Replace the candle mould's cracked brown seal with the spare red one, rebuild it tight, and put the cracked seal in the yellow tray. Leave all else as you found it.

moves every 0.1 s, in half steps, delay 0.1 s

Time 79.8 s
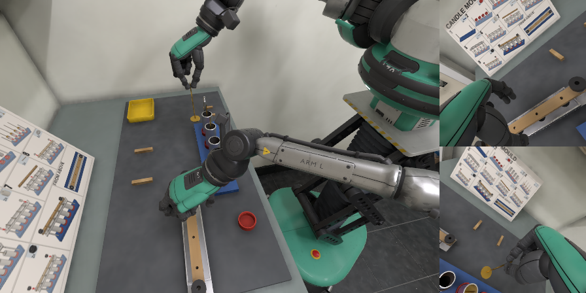C545 R477570385500600498402499479000t515538624i517553626m507543572r490540564l478539558e545525465 L483606314499600501598501519064t515493625i523413626m506414626r490460566l478461560e581542277

R472528595 L529428569499514498500
R470524595 L526428574500512500500
R470528592 L524448583500508500500
R473534585 L522466591499506498500
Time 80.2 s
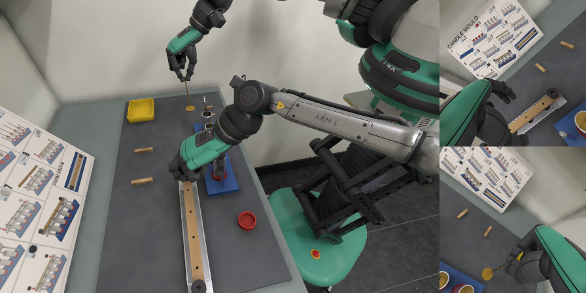C545 R471575404499600498402499479000t515538624i517553626m507543572r490540564l478539558e550529476 L489592328499600501600501510064t515493625i523413626m506414626r490460566l478461560e581536277

R478548575 L518484599499504498500
R478558565 L514494604e461490553
R483568554e511518517 L513500606e461492557
R487570545 L514502604e462496562
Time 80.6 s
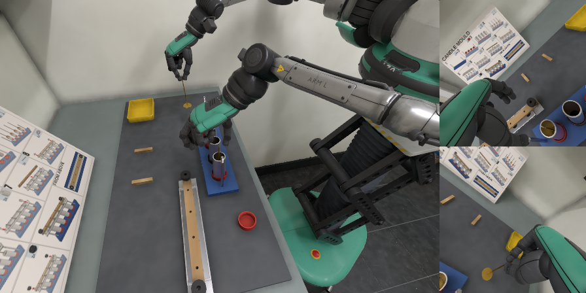C545 R466584419499600498402499479000t515538624i517553626m507543572r490540564l478539558e554534482 L492588347500600500600500507064t515493625i523413626m506414626r490460566l478461560e574534285

R492564532 L513514588e469502554
R496556519 L510526565
R498540508 L506544537
R498524501 L503554515
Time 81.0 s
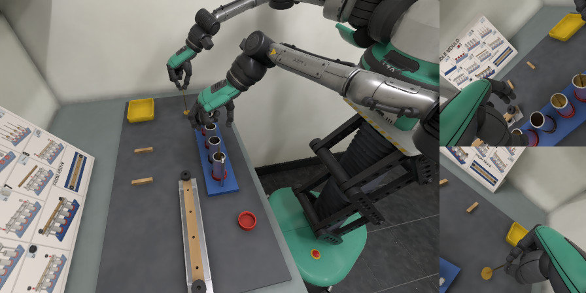C545 R464597427499600499402499479000t515538624i517553626m507543572r490540564l478539558e555537484 L494590365500600500600500507064t515493625i523413626m506414626r490460566l478461560e568534296

L501548502
L501532497
R502498499 L500514500
hold
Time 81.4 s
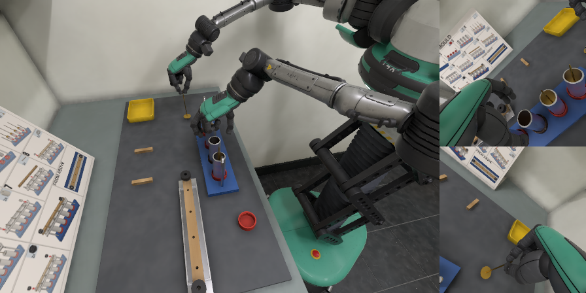C545 R464601427499600499402499480000t515538624i517553626m507543572r490540564l478539558e555539484 L495599366500600500600500507064t515493625i523413626m506414626r490460566l478461560e567538298

hold
hold
hold
L502504499t500496500i500504500m500505500
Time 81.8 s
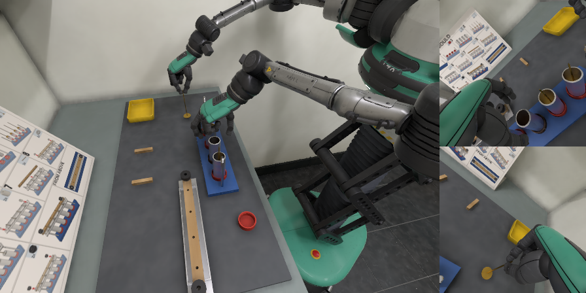C545 R464601427499600499402499480000t515538624i517553626m507543572r490540564l478539558e555539484 L495600367500600500600500507064t515493625i523413626m506414626r490460566l478461560e567539298

L502510499
L500520500t500496500i500504500m500505500
L499528498t500496500i500504500m500504499
L500532500t500496500i500505500e499510503
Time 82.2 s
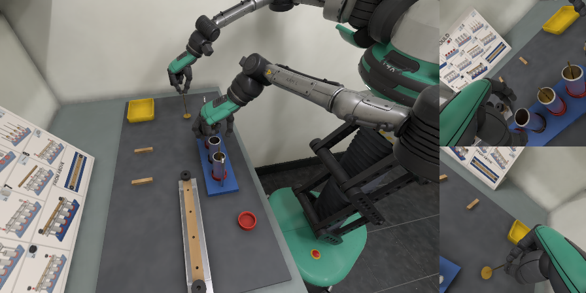C545 R464601427499600499402499480000t515538624i517553626m507543572r490540564l478539558e555539484 L495602367500600500600500507056t515489625i523417626m506419626r490460566l478461560e567540298

L500532500501500502500t500499500i501500500e499510503
L500524500t500495500i500502500m500503500r500500499l501500499e498508504
L500518500t500499500i500501500m500501500r500500501l501500500
Lt500497500i500503500m500501500r500499500
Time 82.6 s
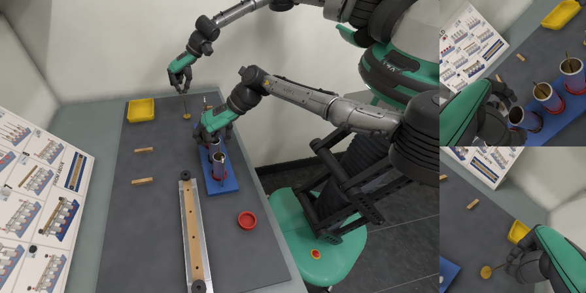C545 R464601427499600499402499480000t515538624i517553626m507543572r490540564l478539558e555538484 L495608366499600500600501507050t515486625i524420626m506422625r490460566l478461560e567542298

Lt500501500i500501500m500499500r500500501
hold
hold
Lt500494500i500506500m500506500
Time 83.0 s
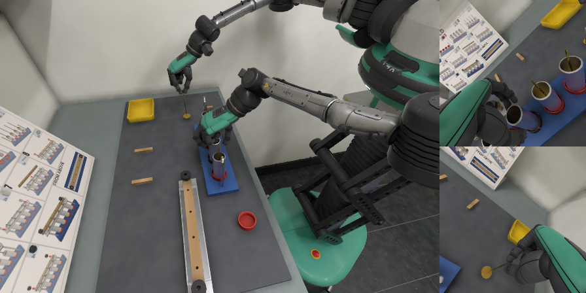C545 R464601427499600499402499479000t515538624i517553626m507543572r490540564l478539558e555539484 L494609366499600500600501507047t515485625i524422626m506422625r490460566l479461560e566542299

Lt500488500i500512500m500511500
Lt500488500i500513500m500512500
Lt500488500i500513500m500512500
Lt500498499i500502499m500499500
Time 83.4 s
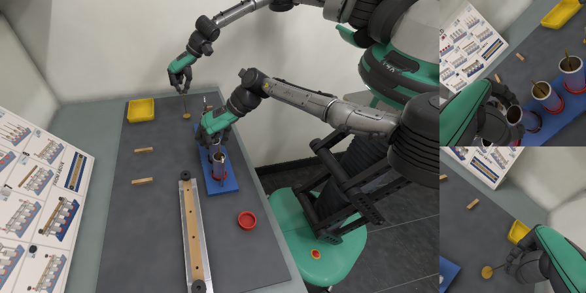C545 R464601427499600499402499480000t515538624i517553626m507543572r490540564l478539558e555539484 L494609366499600500600501507030t515477625i524431626m506432625r490460566l479461560e566542299

Lt501492498i499503498m500499499r500499498l500500498
Lt501487496i499504498m500501498r500500497l500500497
Li499506498m500504498r500500497l501500497
L500496500t501488497i499509498m500506498r500500497l501499497
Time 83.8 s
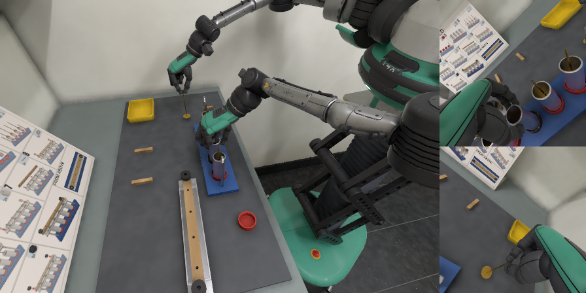C545 R464601427499600499402499480000t515538624i517553626m507543572r490540564l478539558e555539484 L494609366499600500600501507029t515476625i524431626m506432625r490460565l479461558e566542299

L500488500r500500497
L497478499t502488498r500500497l500500498
L491468497r500500497l500500498
L472468494
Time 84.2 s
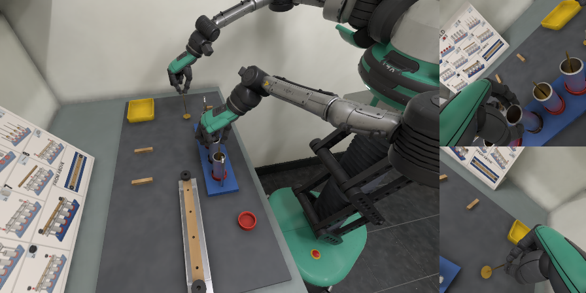C545 R464601427499600499402499479000t515538624i517553626m507543572r490540564l478539558e555539484 L494607366499600500600501507028t515476624i524432626m506433625r490460561l479460555e567542298

L447476490t502487497m500504499r500499497l500499498
L427492491
L413502496e480508557
L419516501r500499499l500499499
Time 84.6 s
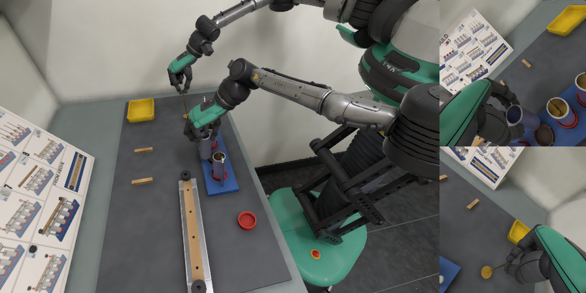C545 R464601427499600499402499480000t515538624i517553626m507543572r490540564l478539558e555539484 L485603365499600500600501507028t515476625i524432626m506433625r490459558l479460553e565541302

L436528502
L462540504
L482542502r499499499l500499499
L496534501
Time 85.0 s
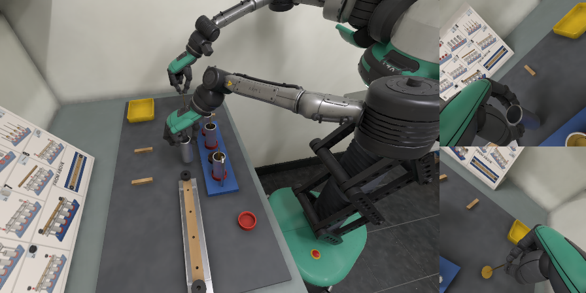C545 R464601427499600499402499480000t515538624i517553626m507543572r490540564l478539558e555538484 L472608365500600500600500507028t515476624i524432626m506433625r490458557l478459552e562545313

L500520500
L500508500
hold
hold
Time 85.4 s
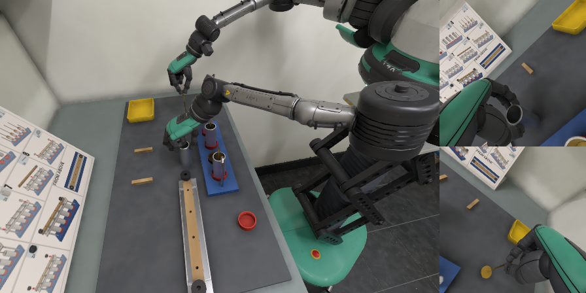C545 R464601427499600499402499479000t515538624i517553626m507543572r490540564l478539558e555538484 L471613365499600500600501507028t515476624i524432626m506433625r489458556l478458551e562548315

Lt502491498i499507499m500504499r500499500
Lt501497500i500502500m500501500r500499500
L500498500t500501500i500499500m500499500r500501500
L501494502i500499500m500498500r500501500
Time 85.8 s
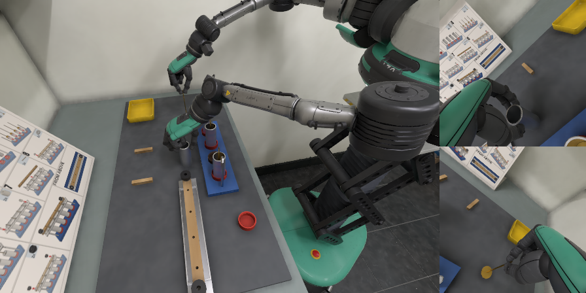C545 R464601427499600499402499480000t515538624i517553626m507543572r490540564l478539558e555538484 L471613365499600500600501507029t516477625i525431626m507433625r490457556l478458551e562548315

L501488502t500501500i500498500m500498500
L503478501t500502500i500498500m500497500
L509464499497504499500t500505500i500494500m500495500r500500501l500501501
L518456498496508501500t500510500i499490500m500490500r500502503l501503503
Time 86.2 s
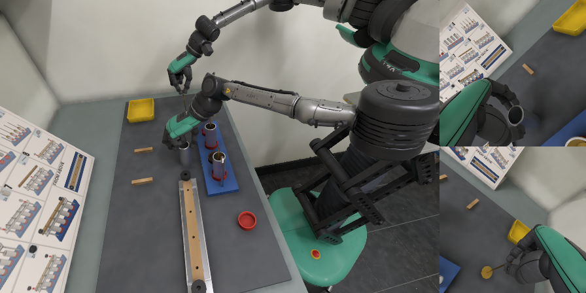C545 R464601427499600499402499480000t515538624i517553626m507543572r490540564l478539558e555538484 L471611365499600500600501507034t516478625i525429626m507430625r490458556l478458551e562547314

L538462499492518503500i499490499m500490500r500501506l500501503e509468456
L558478497491524504500m500493500l501501505e513470443
L575496500488528503500r500500503l501501504e518478440
L582508503491524504500r500500502l500500503e518488447
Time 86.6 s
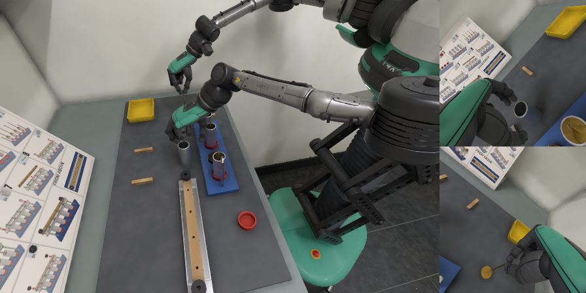C545 R464601427499600499402499479000t515538624i517553626m507543572r490540564l478539558e555539484 L478604365497600496600503496054t515488625i524418625m507419625r490459561l478460555e564542306

L576528509494516502500r500500502l500500502
L562544509497508499500r500500502l500500502
L539560508r500500502
L518566505r500500502
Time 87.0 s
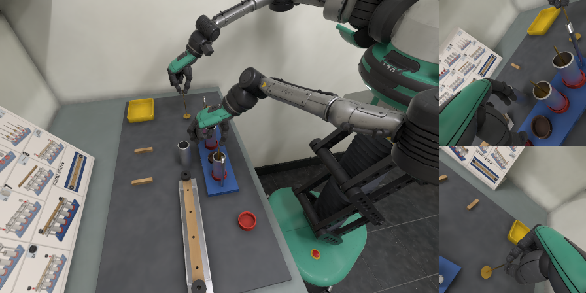C545 R464600427499600499402499479000t515538624i517553626m507543572r490540564l478539558e555538484 L492608366494599491599505484055t516488625i524418625m507418625r490459564l478460558e567541298

L506556501
L500538500
L500518500
Le498496504
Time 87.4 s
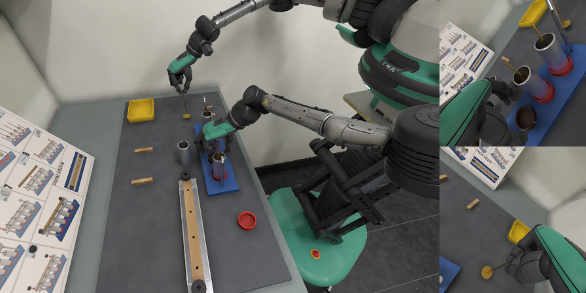C545 R464601427499600499402499480000t515538624i517553626m507543572r490540564l478539558e555539484 L494619366495599491599504484055t516489625i524417625m507418625r490460566l478461559e567547299

hold
hold
hold
hold
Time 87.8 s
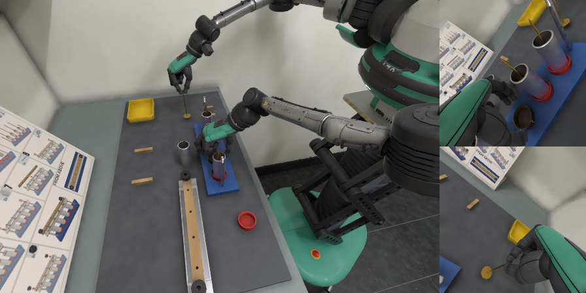C545 R464601427499600499402499479000t515538624i517553626m507543572r490540564l478539558e555539484 L494620367495599491599504484055t516489625i524417625m507418625r490460566l478461559e567547299

hold
L500498500
hold
hold
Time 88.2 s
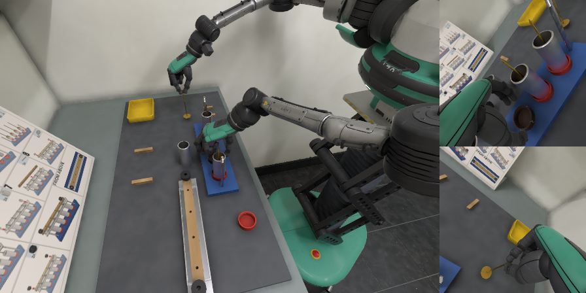C545 R464601427499600499402499479000t515538624i517553626m507543572r490540564l478539558e555539484 L494620367495599491599504484055t516489625i524417625m507418625r490460566l478461559e567547299

L500502500
L500508500
L500518500498500501500
L500522500
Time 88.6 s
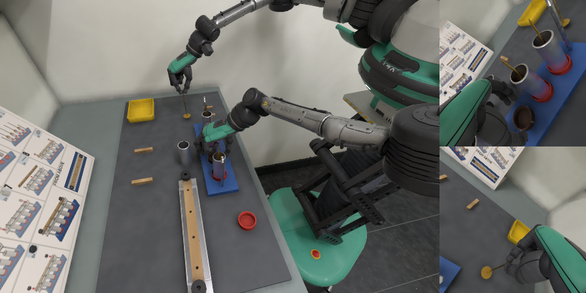C545 R464601427499600499402499480000t515538624i517553626m507543572r490540564l478539558e555539484 L494621367495599491599504484055t516489625i524417625m507418625r490460566l478461559e567547299

L500520500
L500514500
hold
hold
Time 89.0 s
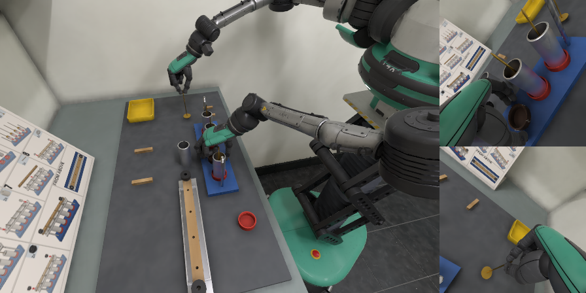C545 R464601427499600499402499480000t515538624i517553626m507543572r490540564l478539558e555539484 L494625367494599490599504484055t516489625i524417625m507418625r490460566l478461559e566549300

hold
Lt500495500i500506500m500506500
Lt500489500i500511500m500511500
Lt500488500i500512500m500512500
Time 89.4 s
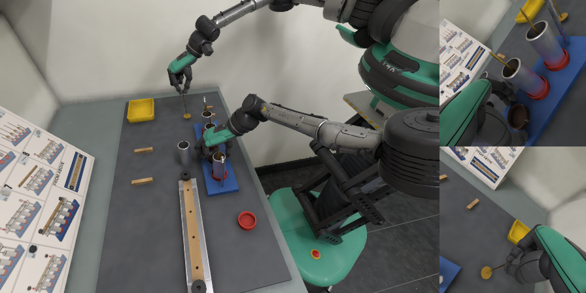C545 R464601427499600499402499479000t515538624i517553626m507543572r490540564l478539558e555539484 L494625367494599490599504484053t515488625i524419625m507419625r490460566l478461559e566549300

Lt500489500i500512500m500512500
Lt500498499i499500500m500501499
Lt500496498i499499499m499501498r500500498l501500499
L502498499r500500497l501500498
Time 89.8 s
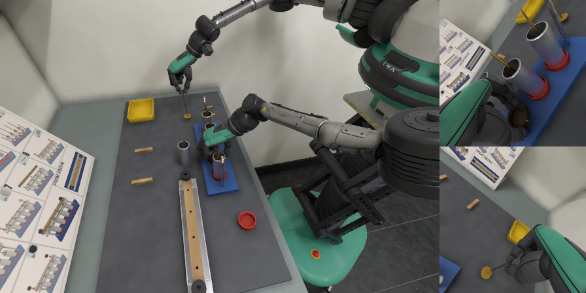C545 R464601427499600499402499480000t515538624i517553626m507543572r490540564l478539558e555539484 L494625367494599490599504484039t515482625i524428626m507428626r490460566l478461559e566549300

L502494499t500493499i500503499m500504499r500500497l501500497
L500476500t500494500i500504500r500500497
L500454500
L500428500
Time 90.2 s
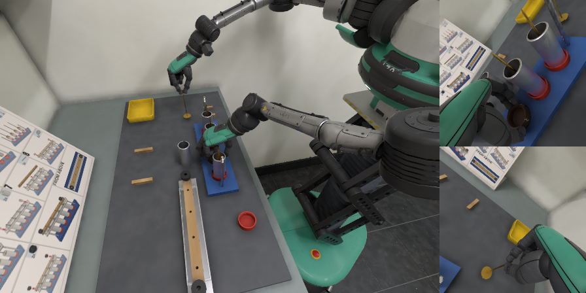C545 R464601427499600499402499479000t515538624i517553626m507543572r490540564l478539558e555539484 L494624367494599490599504484038t515481624i523427625m506428625r490460563l479460556e567549300

L503410501e503450486
L503396501i500502500m500503500r500499499l500499499e504442488
L502390499e505442489
L509400492
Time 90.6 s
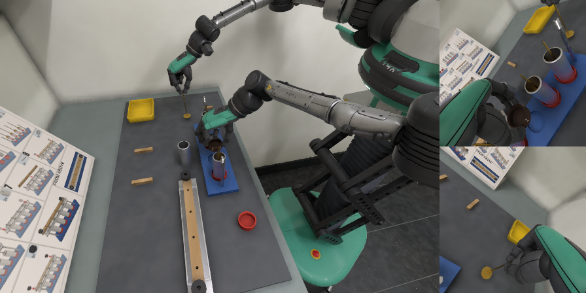C545 R464601427499600499402499479000t515538624i517553626m507543572r490540564l478539558e555539484 L495607367494599491599505484038t515481625i524428625m507428625r490459561l479460556e567540297

L521418481
L540446459
L560474438
L573494422e560490417
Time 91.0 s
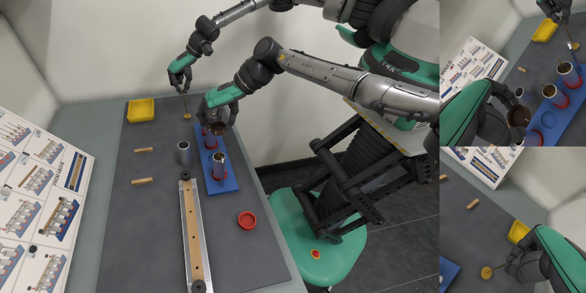C545 R464601427499600499402499479000t515538624i517553626m507543572r490540564l478539558e555539484 L498590363494599491599505484038t515481625i524428626m507428626r490459561l479460555e571532291

L579504416e568492418
L574514417501500497500
L565528418
L550546421
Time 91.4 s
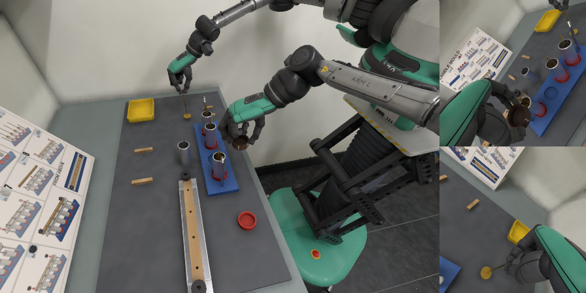C545 R464600427499600499402499479000t515538624i517553626m507543572r490540564l478539558e555538484 L513590347493599491599505484038t515481625i524428626m507428626r490459561l479460555e584531275

L535564426
L521582438
L510592455e525532483
L507596474
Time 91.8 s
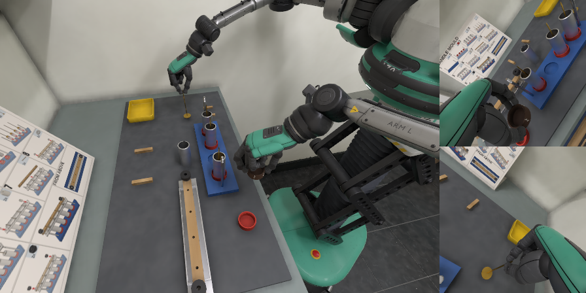C545 R464601427499600499402499479000t515538624i517553626m507543572r490540564l478539558e555538484 L521602333494599491599504484038t515481625i524428626m507428626r490459561l479460555e596537264

L502598489
L502588499
L501572502
L501546502
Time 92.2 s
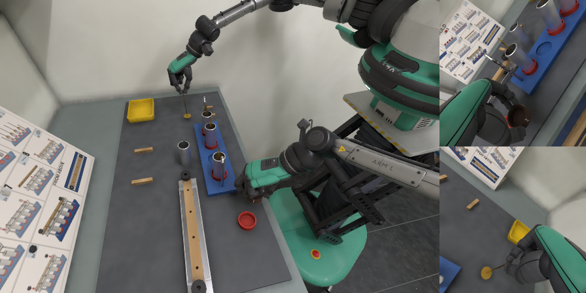C545 R464601427499600499402499480000t515538624i517553626m507543572r490540564l478539558e555539484 L522621329495599491599503484038t515481625i524428626m507428626r490459561l479460555e596545265

L500524500
L500508500
hold
hold
